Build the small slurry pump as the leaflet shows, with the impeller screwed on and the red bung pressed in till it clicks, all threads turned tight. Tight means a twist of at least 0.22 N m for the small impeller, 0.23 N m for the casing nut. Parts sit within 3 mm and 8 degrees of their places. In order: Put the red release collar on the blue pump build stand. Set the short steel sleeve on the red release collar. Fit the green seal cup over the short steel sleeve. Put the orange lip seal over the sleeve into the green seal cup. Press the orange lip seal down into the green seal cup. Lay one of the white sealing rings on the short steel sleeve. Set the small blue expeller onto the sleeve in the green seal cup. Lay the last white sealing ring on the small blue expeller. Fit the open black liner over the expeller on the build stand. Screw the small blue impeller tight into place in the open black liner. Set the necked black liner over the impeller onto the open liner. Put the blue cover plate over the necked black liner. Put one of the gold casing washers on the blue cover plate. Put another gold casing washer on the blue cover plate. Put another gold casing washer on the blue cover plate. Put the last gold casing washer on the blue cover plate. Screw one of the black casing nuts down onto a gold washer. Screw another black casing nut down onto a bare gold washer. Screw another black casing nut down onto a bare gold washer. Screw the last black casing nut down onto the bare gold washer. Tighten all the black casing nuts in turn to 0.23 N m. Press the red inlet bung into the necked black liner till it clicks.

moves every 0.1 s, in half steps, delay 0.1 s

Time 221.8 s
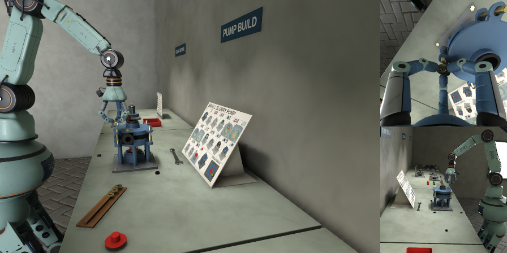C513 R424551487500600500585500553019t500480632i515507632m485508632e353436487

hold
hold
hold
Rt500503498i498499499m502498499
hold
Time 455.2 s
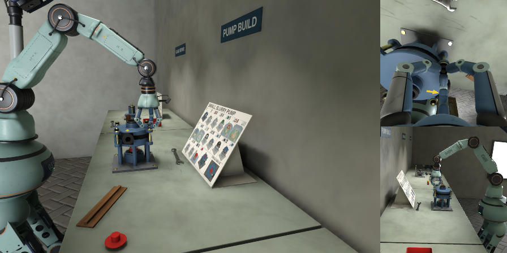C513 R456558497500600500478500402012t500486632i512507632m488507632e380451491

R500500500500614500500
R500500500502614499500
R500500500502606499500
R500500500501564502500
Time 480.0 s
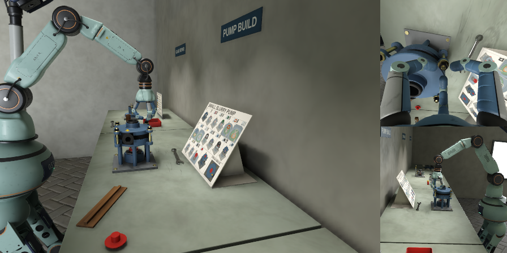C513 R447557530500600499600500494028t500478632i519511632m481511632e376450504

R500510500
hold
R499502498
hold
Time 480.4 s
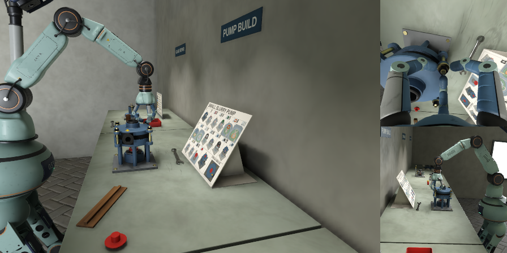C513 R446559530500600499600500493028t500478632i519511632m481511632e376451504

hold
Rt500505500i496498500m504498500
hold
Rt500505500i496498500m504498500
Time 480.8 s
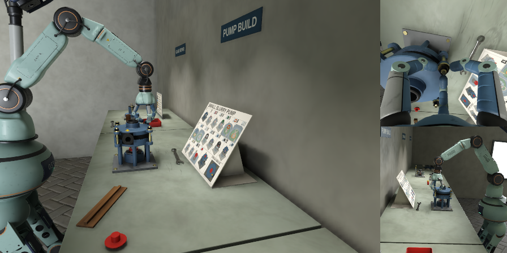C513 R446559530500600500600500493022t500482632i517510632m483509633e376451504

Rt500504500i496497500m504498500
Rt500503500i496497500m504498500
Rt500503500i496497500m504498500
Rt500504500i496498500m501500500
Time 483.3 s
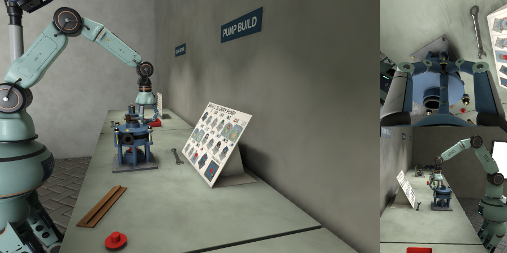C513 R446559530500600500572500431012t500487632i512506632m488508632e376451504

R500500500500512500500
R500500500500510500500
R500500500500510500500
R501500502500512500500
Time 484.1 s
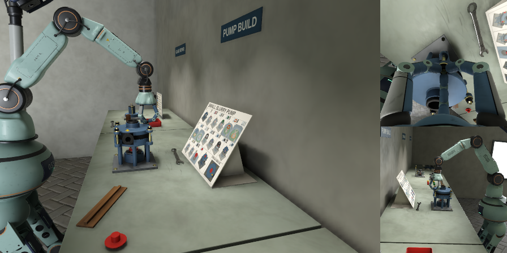C513 R446559530500600500568500426011t500487632i512506632m488508632e376450504

Rm525482471
R500500500500504500500
R500500500500514500500
R500500500500524500500
R500500500500530500500
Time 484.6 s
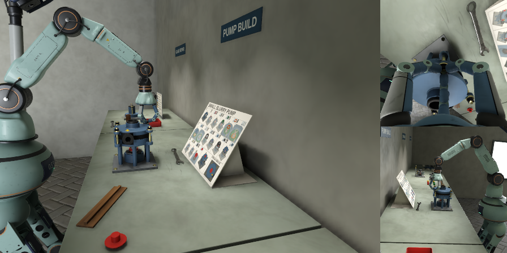C513 R446559529500600500563500422012t500487632i513506632m488508632e376450504

R500500500500528500500
R500500500500488500500i471488470
hold
hold
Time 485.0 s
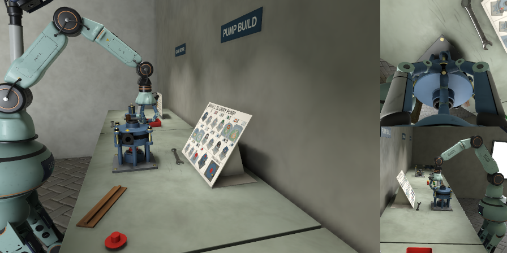C513 R446559530500600500560500420011t500487632i512506632m487508632e376450504

hold
hold
R500500500500512500500
R500500500500524500500
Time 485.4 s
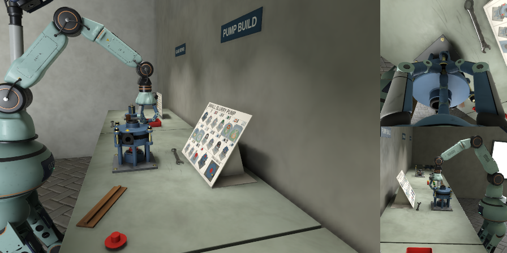C513 R446559530500600500559500419011t500487632i512506632m488508632e376451504

R500500500500528500500t500518484i472489472m523482474
R500500500500528500500t500519484m524481473
R500500500500498500500t500520483i471489470m524480472
Ri470489469
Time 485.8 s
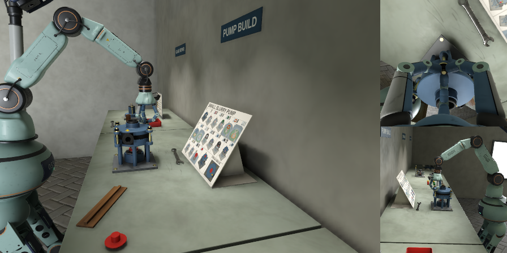C513 R446559529500600500545500411012t500487632i513506632m488508632e376450504

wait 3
Rt500517485i474489474m522483476
Rt500508495i487495491m511492492
Rt500499500i500500501m500500501
Rt500497500i502501500m498501500
Rt500495500i504503500m496502500
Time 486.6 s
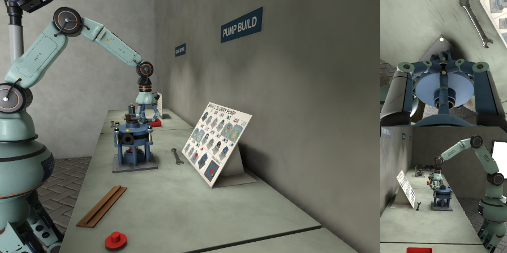C513 R446559529500600500550500413013t500486632i513506633m487508633e376450504

Rt500492500i507505499m493504499
Rm493503500
Rt500496500i504503500m496502500
Ri501501500m499500500
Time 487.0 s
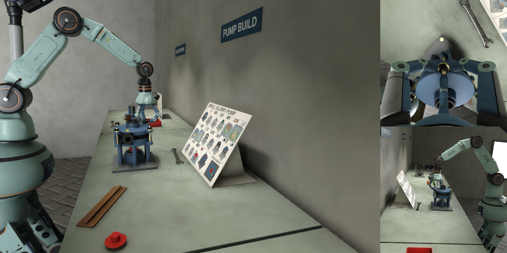C513 R446559529500600500549500413029t500478632i519511632m481511632e376450504

hold
R500498500
R500494500
R500488500
R499478498
R498470496500498500500
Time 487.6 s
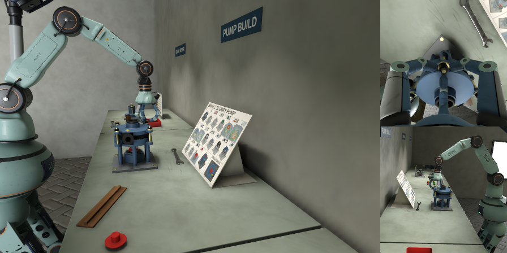C513 R446557529500600500549500413028t500478632i519511632m481511632e375449503

R488460479500494500500
R475456456500490500500
R463464431500486500500
R452480412500482500500
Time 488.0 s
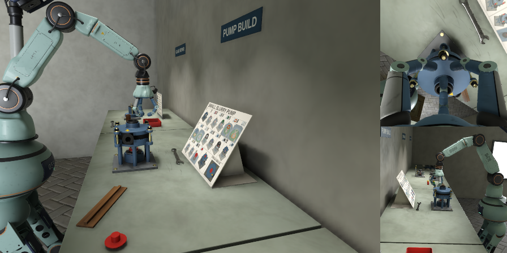C513 R443549523500600500554500416028t500478632i519511632m481511632e367443498

R449494405498482501500
R448502403498482501500
R450510406498482501500
R452518410498482501500
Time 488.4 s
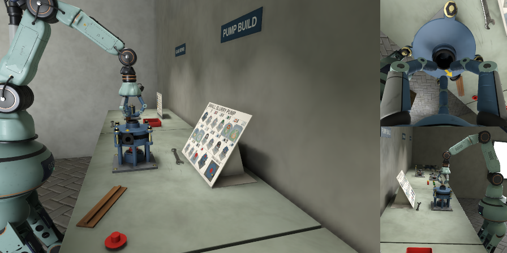C513 R431548502500600501565500424028t500478632i519511632m481511632e357437490

R459530426498486501500
R472540449498490501500
R487538473498494501500
R498530490
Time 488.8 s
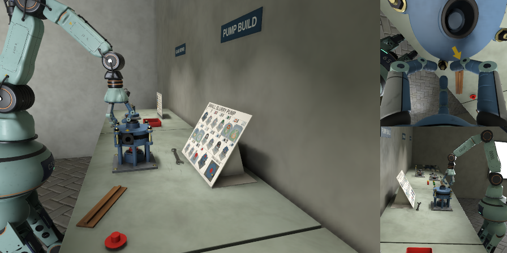C513 R423554488500600501572500431028t500478632i519511632m481511632e356437487

R500522500
R498516501
R500510500
hold
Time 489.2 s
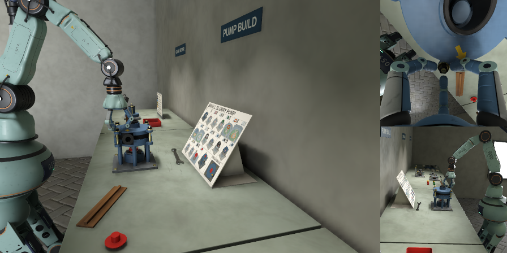C513 R423559487500600500573500431028t500478632i519511632m481511632e358438487

hold
hold
Rt500505500i496498500m504498500
hold
Rt500505500
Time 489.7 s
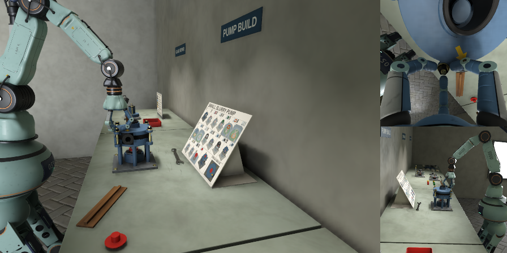C513 R423559487500600500573500431025t500480632i518510632m482510632e358438487

Rt500504500i496498500m504498500
Ri496498500m504498500
Rt500503500i496498500m504498500
Rt500498500i496498500m499500500
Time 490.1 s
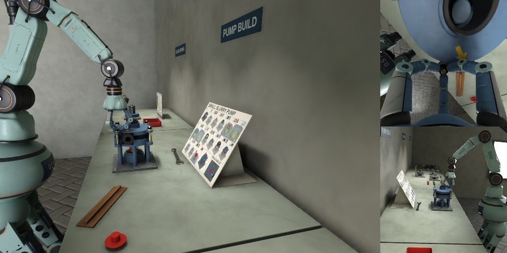C513 R423559487500600500573500431015t500484632i513508632m486508633e358438487

Rt500501499i498498498m503498498
R500502500t500510493i486492489m515491489
Rt500517488i479488480m522487480
R498500501500504500500i480489482m521488482
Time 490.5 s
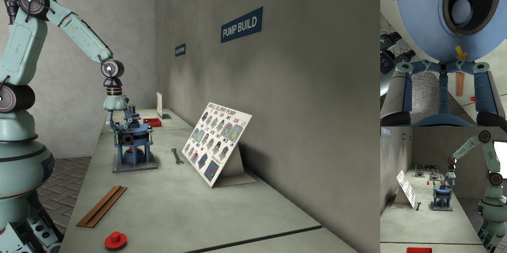C513 R423559487500600500573500431013t500485632i512507632m487507632e358438487

R500500500500514500500t500517487i478487479m523487478
R500500500500524500500t500519485i475486475m525485475
R500500500500526500500t500521483i473485472m526484472
R501500502500526500500
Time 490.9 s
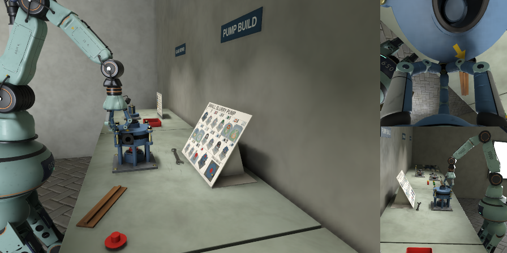C513 R423559487500600500561500421012t500486631i513506632m489508632e358438487

R501500502500528500500m525483472
R501500502500528500500
R501500502500528500500
R501500502500526500500i471487471
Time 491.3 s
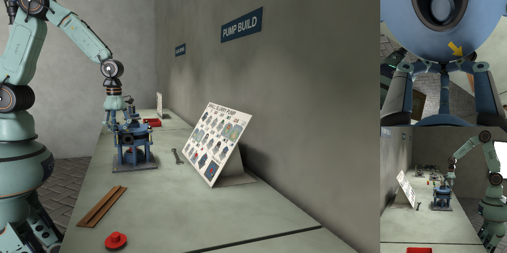C513 R423559487500600500544500410012t500486632i513506632m490509632e358438487

R500500500500496500500
hold
hold
hold
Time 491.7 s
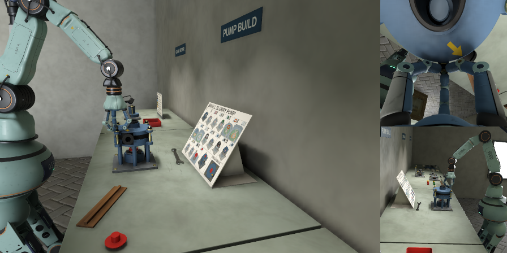C513 R423559487500600500546500411012t500486632i513506632m489509632e358438487

hold
Rt500517487i476489478m521485478
Rt500507495i489495493m509493493
Rt500499500i501500500m499500500
Rt500497500i502501500m498501500
Rt500495500i504503500m496503500
Rt500492500i506505500m493503500
Rt500494500m493502500
Ri503503500m495500500
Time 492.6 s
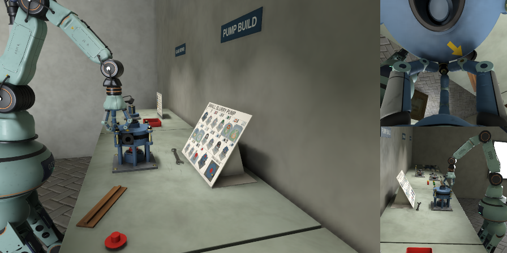C513 R423559487500600500546500411026t500479632i518510632m483511632e358438487

hold
Rt500500501i499500500
R500498500
R500494500
R500488500
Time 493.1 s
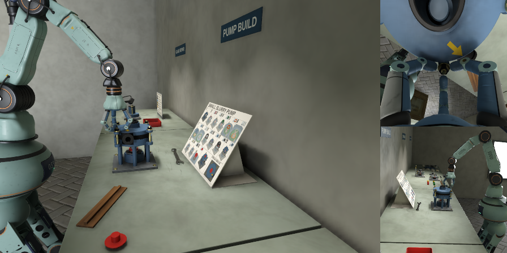C513 R423559487500600500546500411028t500478633i519511632m481511632e358438487

R501478502
R498468505
R493458523500492500500
R486454546500486500500
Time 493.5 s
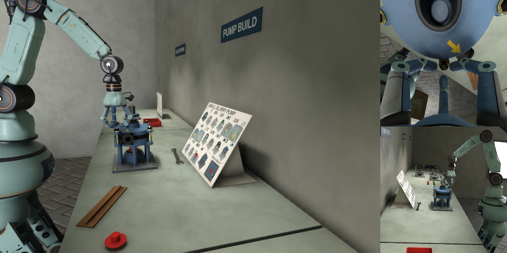C513 R423553488500600500546500411028t500478633i519511632m481511632e353436487

R478464572500482500500
R474484591500478500500
R471504599501478502500
R472518597501478502500
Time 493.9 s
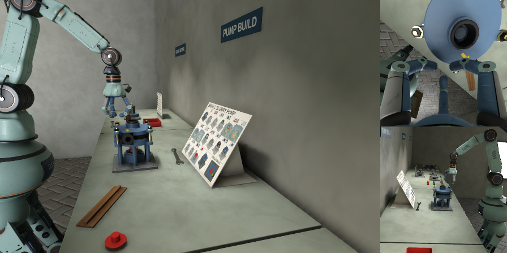C513 R418547505501600499559499419028t500478633i518511632m481511632e348434491

R478534576501482502500
R486546551501488502500
R494542525502494499500
R497530508502498499500
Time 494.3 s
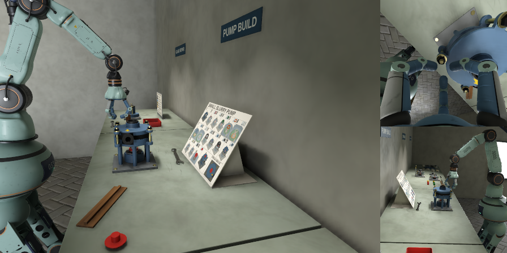C513 R414555520500600499568500427028t500478633i518511632m481511632e352436495

R498520501
R499516498
R502510499
hold
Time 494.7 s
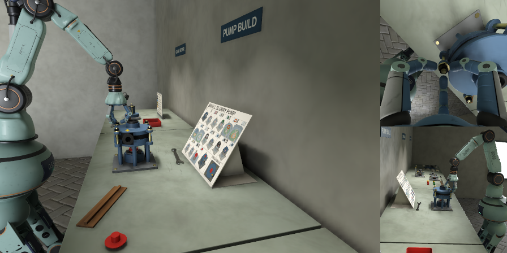C513 R414559520500600500568500427028t500478633i518511632m481511632e354437496

hold
hold
Rt500505499i496498500m504498500
hold
Rt500505500i496498500m504498500
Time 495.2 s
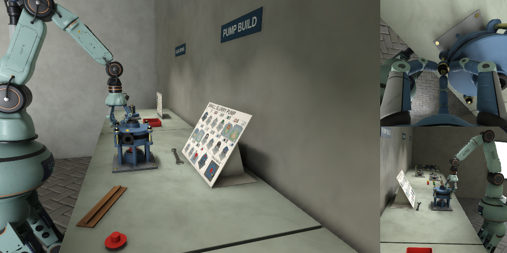C513 R414559520500600500568500427022t500481632i516509632m483510632e354437496

Rt500504500i496498500m504498500
Rt500503500i496498500m504498500
Rt500504500i496498500m504498500
Rt500499500i498499500m499500500
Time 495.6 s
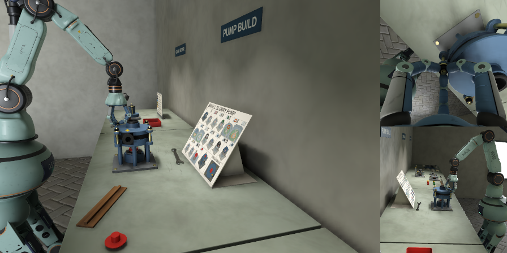C513 R414559520500600500568500427015t500484633i513508633m486508633e354437496

Rt500507495i490494492m510494492
Rt500515488i480488481m521488481
Rt500518486i477487477m524486477
R500500500500504500500t500516488i479488480m522488480
R500500500500516500500t500518486i477486477m524486477
R500500500500524500500t500520484i474486473m526485474
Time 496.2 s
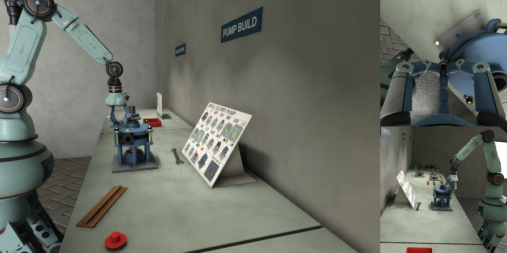C513 R414559520500600500566500425012t500486632i512506632m488508632e354437496

R500498500500526500500t500520483i473486471m526484472
R500498500500528500500
R501498502500528500500t500520483m524483473
R501500502500528500500
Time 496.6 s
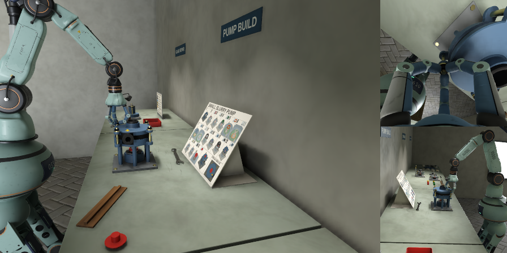C513 R414559520500600500551500414012t500486632i513505632m489509632e354437496

R501500502500530500500
R500500500500490500500
Ri470488470m523481473
hold
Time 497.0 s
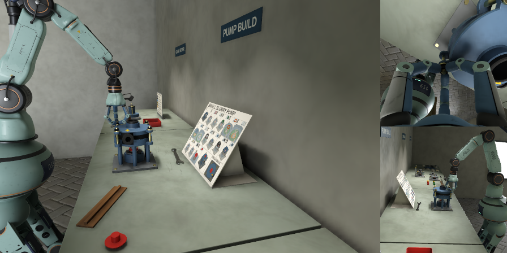C513 R414559520500600500546500411012t500486632i513505632m489508632e354437496

hold
hold
R500500500500514500500
R500500500500526500500
R500500500500528500500
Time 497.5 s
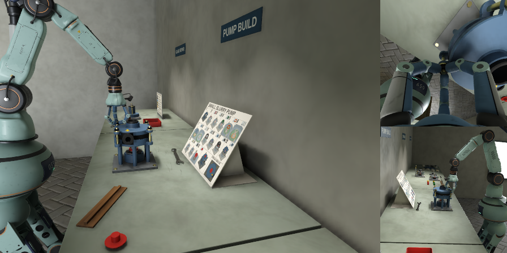C513 R414559520500600500543500410012t500486632i513505632m489508632e354437496

R500500500500528500500
R500500500500496500500
hold
Ri470489470m523481472
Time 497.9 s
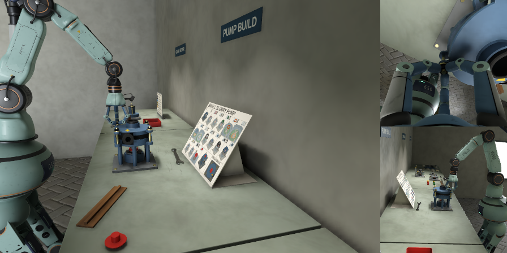C513 R414559520500600500536500407012t500486632i513505632m489508632e354437496

hold
hold
Rt500517487i476489477m521485479
R500500500500502500500t500507495i489496492m509493493
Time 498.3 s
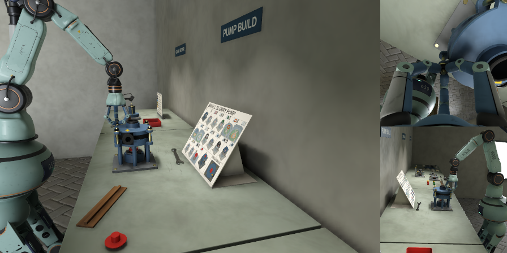C513 R414559520500600500536500407012t500486632i513505632m489508632e354437496

Rt500499500i501500500m499500500
Rt500497500i502501500m498501500
Rt500495500i504503500m496503500
Rt500492500i506505500m493503500
Rt500494500
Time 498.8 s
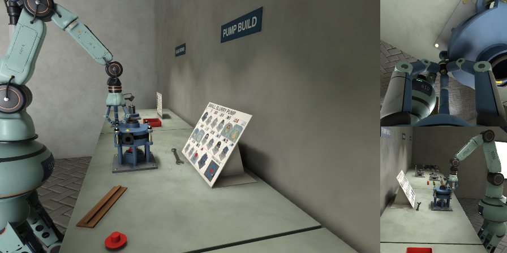C513 R414559520500600500536500407018t500482632i515507632m486510632e354437496

Rt500497500i503503500m496501500
hold
hold
R500498500
R500494500
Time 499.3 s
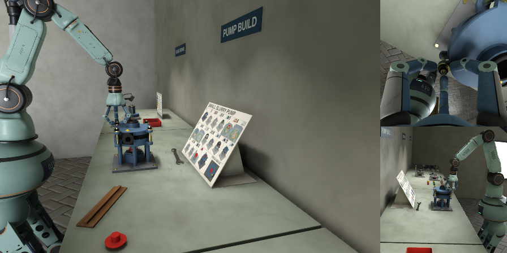C513 R414559520500600500536500407028t500478632i519511632m482511632e354437496

R500488500
R500478500
R504470498
R521462488500492500500
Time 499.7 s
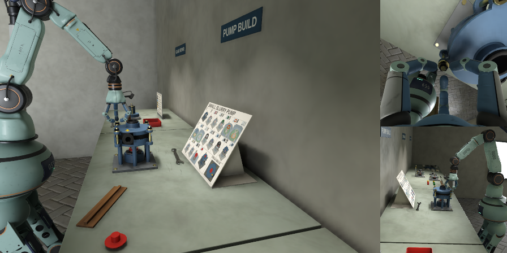C513 R414555520500600500536500407028t500478632i519511632m482511632e352436495

R544456475500482500500
R569464463500474500500
R587480455500470500500
R595492449500470500500
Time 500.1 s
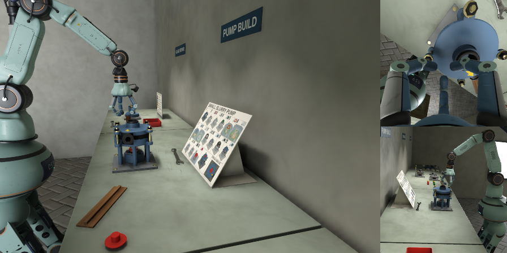C513 R428547512500600500552500414028t500478632i519511632m482511632e356438493

R596500446499470498500
R596510446499470498500
R592520451499470498500
R574532461499474498500
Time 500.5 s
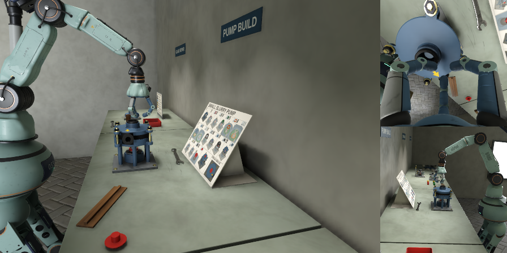C513 R448549501499600501570501428028t500478632i519511632m482511632e372445491

R554540473499480498500
R527538487499490498500
R509530496
R500522500
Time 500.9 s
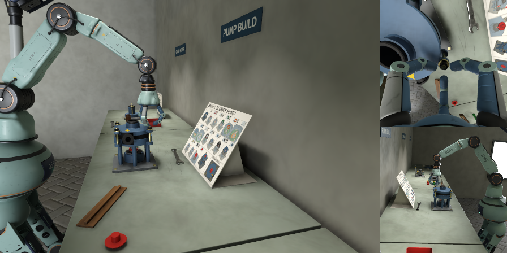C513 R456557497499600500576501435028t500478632i519511632m482511632e380451490

R498516501
R498508501
hold
R500500500
